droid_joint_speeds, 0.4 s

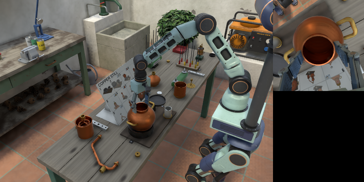R joints -15 32 20 97 -14 54 56, 476 253 954, 1 -1 -100, 27 96 -1, 84. Torso joints 352. Base. Camera -81 1141 1787, 45 -69 -57, -84 -54 -2

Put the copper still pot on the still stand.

[-0.02, 0.06, -0.02, 0.00, -0.02, -0.06, 0.02, 0.48, 0.000, 0.000, 0.000, 0.000]
